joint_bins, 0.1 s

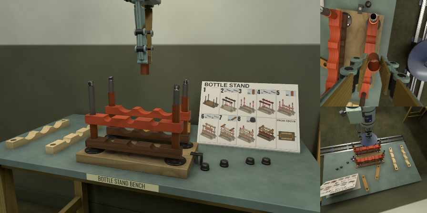R joints 14 26 116 -2 38 77, 661 -167 393, 0 -2 -100, -100 0 0, 27. Torso joints 238. Base. Camera -90 -447 412, 93 28 -23, 29 -96 0

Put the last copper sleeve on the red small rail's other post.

120 127 129 128 127 136 25 128 128 128 128
